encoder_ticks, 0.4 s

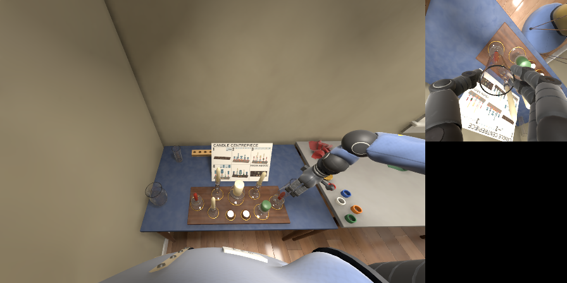R joints 89 84 -111 135 -66 -16 8, 458 -438 292, 11 10 -99, -63 78 1, 55, tips 0 -39 176, 15 38 178, -15 40 178. Torso joints 914. Base. Camera 133 -11 989, 68 0 -73, -1 -100 -1
3066,3007,787,3588,1299,1864,2139,55,0,-39,176,15,38,178,-15,40,178,914,0,0,2048

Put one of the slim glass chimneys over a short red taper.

3095,2988,677,3560,1379,1827,2103,40,0,-24,173,15,27,176,-15,27,176,909,0,0,2048
